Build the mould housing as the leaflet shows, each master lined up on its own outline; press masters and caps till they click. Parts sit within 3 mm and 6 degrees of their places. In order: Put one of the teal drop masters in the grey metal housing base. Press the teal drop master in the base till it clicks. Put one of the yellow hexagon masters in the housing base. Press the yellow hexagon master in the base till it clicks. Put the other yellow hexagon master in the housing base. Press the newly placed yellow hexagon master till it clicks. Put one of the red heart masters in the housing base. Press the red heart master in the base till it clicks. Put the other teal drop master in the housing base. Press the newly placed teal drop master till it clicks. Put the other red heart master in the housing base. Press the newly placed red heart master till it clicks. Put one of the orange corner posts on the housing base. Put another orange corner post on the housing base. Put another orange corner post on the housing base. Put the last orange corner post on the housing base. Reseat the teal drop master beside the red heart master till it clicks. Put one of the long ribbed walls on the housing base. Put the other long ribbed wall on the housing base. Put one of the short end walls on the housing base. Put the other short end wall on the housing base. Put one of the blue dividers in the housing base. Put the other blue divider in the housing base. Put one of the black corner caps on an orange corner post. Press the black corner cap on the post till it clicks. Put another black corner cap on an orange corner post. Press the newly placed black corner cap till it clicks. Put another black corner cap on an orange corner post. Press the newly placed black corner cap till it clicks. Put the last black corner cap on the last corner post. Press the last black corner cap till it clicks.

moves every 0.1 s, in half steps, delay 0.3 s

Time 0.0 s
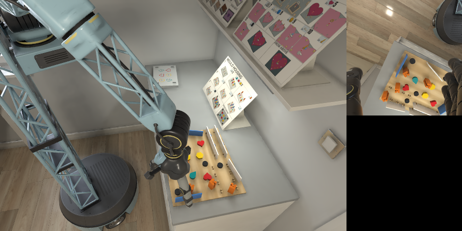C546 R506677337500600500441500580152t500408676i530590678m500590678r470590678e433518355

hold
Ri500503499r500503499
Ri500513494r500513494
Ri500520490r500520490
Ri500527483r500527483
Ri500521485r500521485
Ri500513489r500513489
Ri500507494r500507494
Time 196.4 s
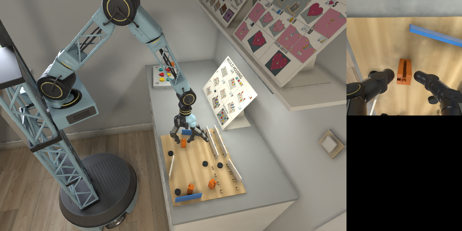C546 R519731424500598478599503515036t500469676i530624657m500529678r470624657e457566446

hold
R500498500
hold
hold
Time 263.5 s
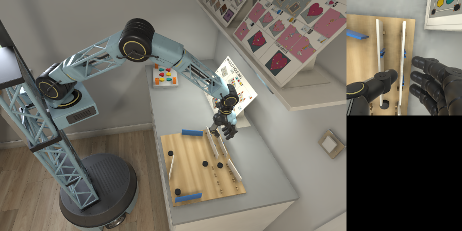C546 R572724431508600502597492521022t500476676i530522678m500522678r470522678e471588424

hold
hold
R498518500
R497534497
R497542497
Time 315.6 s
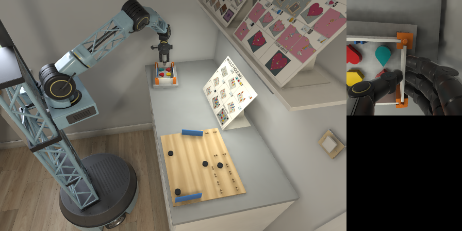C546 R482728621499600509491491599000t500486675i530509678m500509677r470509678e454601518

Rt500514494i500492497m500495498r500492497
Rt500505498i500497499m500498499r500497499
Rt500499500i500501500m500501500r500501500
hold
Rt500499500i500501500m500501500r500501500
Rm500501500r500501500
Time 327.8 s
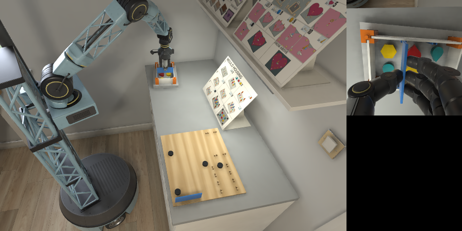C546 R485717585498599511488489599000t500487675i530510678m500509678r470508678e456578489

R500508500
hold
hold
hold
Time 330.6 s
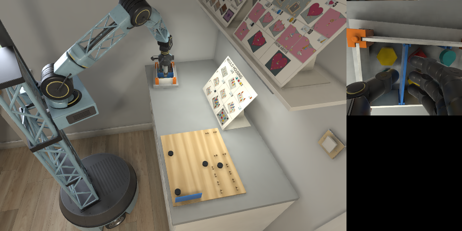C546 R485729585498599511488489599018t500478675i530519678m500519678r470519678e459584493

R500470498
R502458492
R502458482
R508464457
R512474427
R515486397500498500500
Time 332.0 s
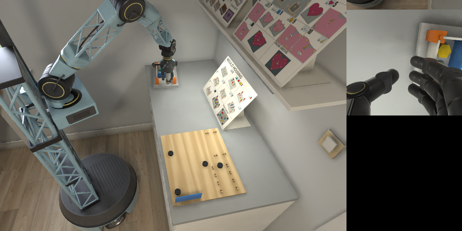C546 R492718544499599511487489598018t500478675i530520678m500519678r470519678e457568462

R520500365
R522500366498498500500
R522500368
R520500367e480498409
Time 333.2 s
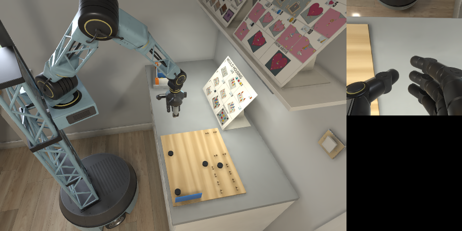C546 R504718467498600510484490598018t500478675i530520678m500519678r470519678e446563409

R520500367
R520500369
R520500367498498500500
R520500367
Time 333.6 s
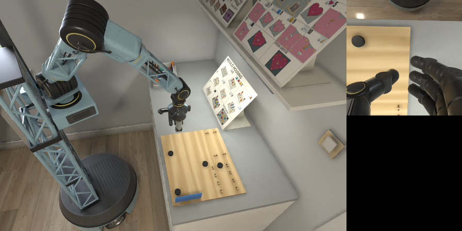C546 R509718440498600509483490598018t500478675i530520678m500519678r470519678e440565393

R520500367e473530437
R519500369
R520504367
R520504367498498500500
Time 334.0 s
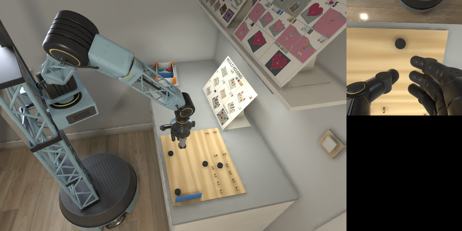C546 R514718409498600509482491598018t500478675i530520678m500519678r470519678e434570380

R519506369
R519508369
R519512371e491550451
R518516383498498500500e494552454
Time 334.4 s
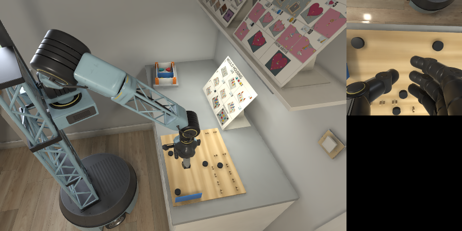C546 R518719386498600509482491598018t500478675i530520678m500519678r470519678e430577368

R514518401
R511520433
R507518459
R502512482
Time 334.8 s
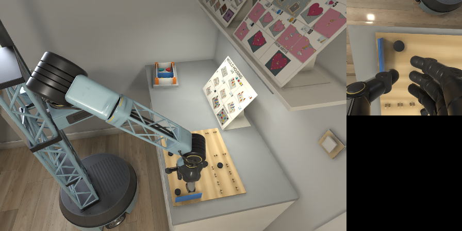C546 R522721357498600509480491598018t500478675i530520678m500519678r470519678e428587358

R499504494
hold
hold
hold
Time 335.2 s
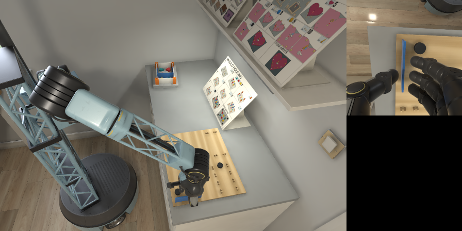C546 R524724346498600509480491598018t500478675i530520678m500519678r470519678e429593354

hold
hold
R500500502
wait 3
R500516502
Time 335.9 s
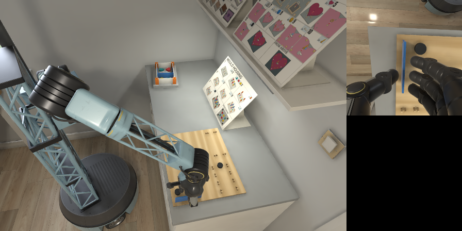C546 R524725346498600508480492598018t500478675i530520678m500519678r470519678e429593355

R499532504500498500500
R500540502
R500530500
R500516502
hold
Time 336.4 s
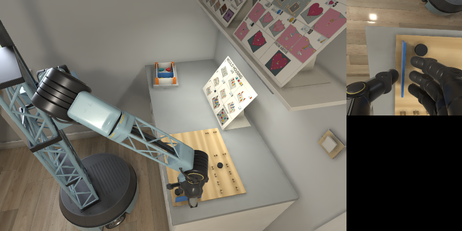C546 R524729347498600508479492597018t500478675i530520678m500519678r470519678e430595354

hold
hold
Rt500501500i500498500m500499500r500498500
Rt500504500i500495500m500496500r500495500
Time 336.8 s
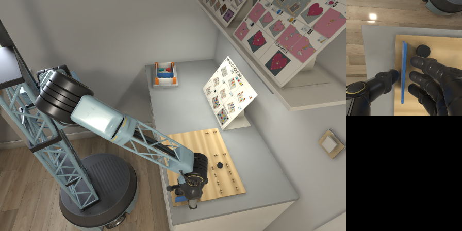C546 R524732347498600508479492597018t500478675i530520678m500519678r470519678e431597354

Rr500495500
Rt500504500i500495500m500496500r500495500
Rt500504500i500495500m500495500r500495500
Rt500504500i500495500r500495500
Rt500504500i500495500m500495500r500495500
Rt500504500i500495500m500495500r500495500
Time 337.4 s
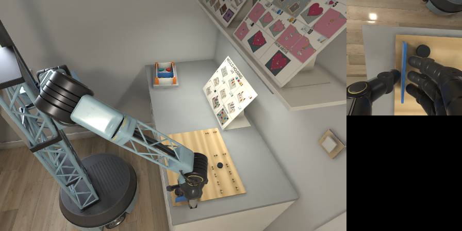C546 R524732347498600508479492597011t500481675i530515678m500516678r470514678e431597354

Rt500499500i500499500m500495500r500499500
Rt500503499i500498499m500499500r500497499
Rt500511495i500495497m500497498r500494497
Rt500518492i500491496m500494496r500491496
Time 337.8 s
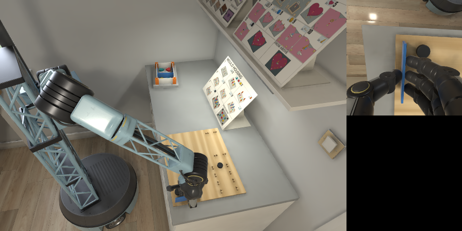C546 R524732347498600508479492597003t500484676i530510678m500511678r470510679e431597354

R500498500t500519491i500491496m500492496r500490495
R500486500i500490496
R499470504
R496454518
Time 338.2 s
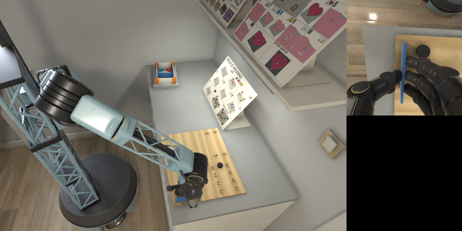C546 R524732347498600508479492597001t500485675i530509678m500509678r470509678e431597354

R494442537
R490438570e483442529
R486442599500502500500e485436538
R483452619
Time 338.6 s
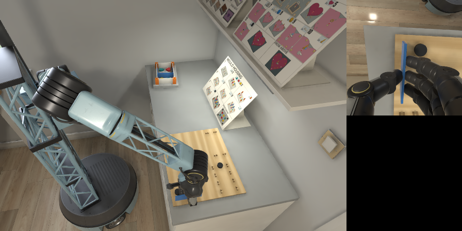C546 R524727348498600508479492597000t500486675i530509678m500509677r470509678e430593355

R483462629
R480472633
R480480633502502500500
R480488633e511462552
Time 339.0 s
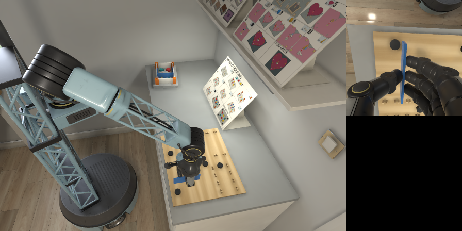C546 R521716366499600507480492598000t500486675i530509678m500509677r470509678e427580363

R480494635502502502500e517468553
R480498635502502502500e521472554
R481496637e522472558
R479498637502502500500e524476559
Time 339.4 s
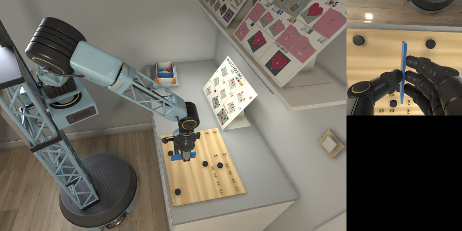C546 R517711393499600508481492598000t500486675i530509678m500509677r470509678e428570374

R480498635e525478563
R480500635502502500500e527482563
R482500635500502500500e528484566
R482500635e530486568
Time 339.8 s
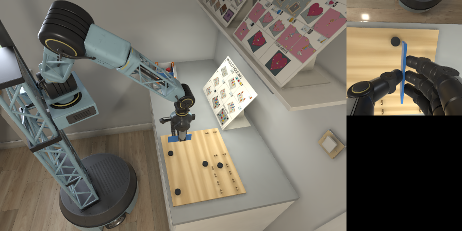C546 R512711420498600508482492598000t500486675i530509678m500509677r470509678e433564387

R480500635502502500500
R480498635
R480498635
R482500635500502500500
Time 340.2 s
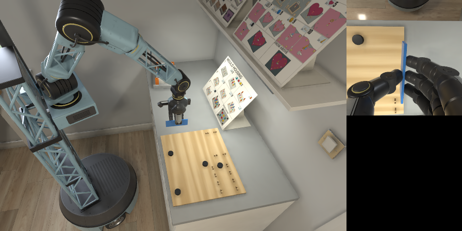C546 R508711447498600507484492598000t500486675i530509678m500509677r470509678e439560401

R482500635
R480500635
R480498635502502500500e526506574
R480500635e524510573
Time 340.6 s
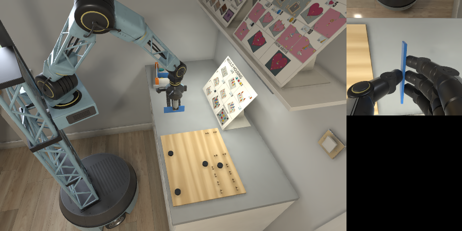C546 R504711471498600508485492598000t500486675i530509678m500509677r470509678e444559417

R480500633e524512577
R480500635e520514583
R480498635500502498500e518514584
R480498635e517518586
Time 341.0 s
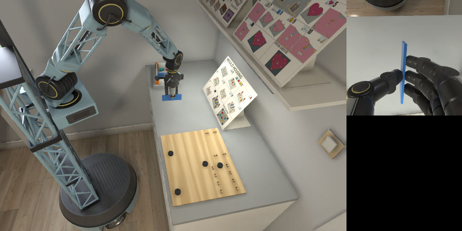C546 R500711499498600508487492599000t500486675i530509678m500509677r470509678e450560434

R480500635502502500500e515520586
R480500635502502500500e513524587
R480500635e511528587
R480498635
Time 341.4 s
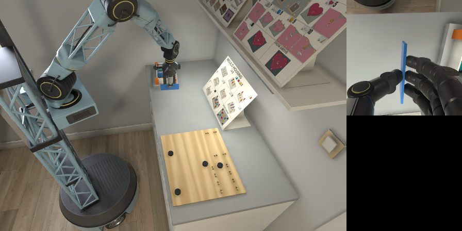C546 R495711529498600508488492599000t500486675i530509678m500509677r470509678e453563451

R480498635502502498500
R480500635
R480502635
R481504631500502500500
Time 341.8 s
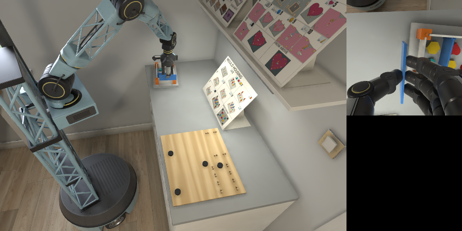C546 R491711556498600508489492599000t500486675i530509678m500509677r470509678e456569469

R481506627e499550586
R483508609e498546573
R487510583e497538559
R492512552502502498500e497524538
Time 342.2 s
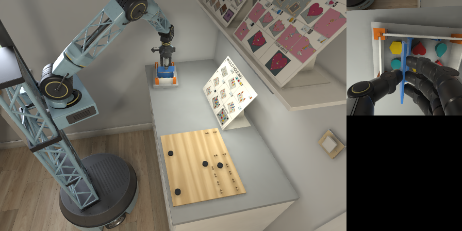C546 R487712583498600508490492599000t500486675i530509678m500509677r470509678e456577488

R496516526
R500510508
hold
hold
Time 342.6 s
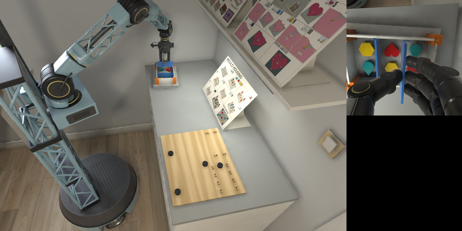C546 R484714602498600508491492599000t500486675i530509678m500509677r470509678e456585501

hold
hold
hold
hold
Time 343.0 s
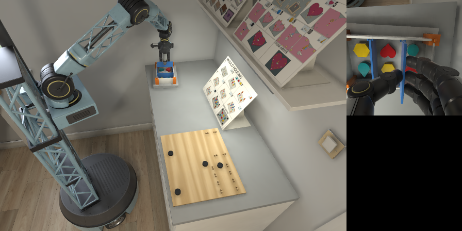C546 R484715603498600509491491599000t500486675i530509678m500509677r470509678e456586502

R500500498
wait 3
R500506500502498500500
R502510500504498501500
R502510498
R502506500502500500500
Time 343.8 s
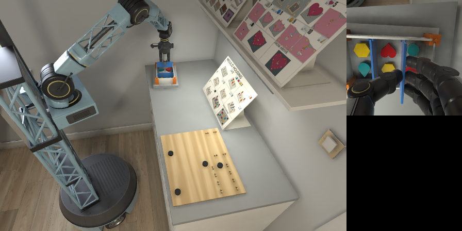C546 R484715602498600509491491599000t500486675i530509678m500509677r470509678e456586502

R498506500502500500500
R500508500
R500510498
R500508500
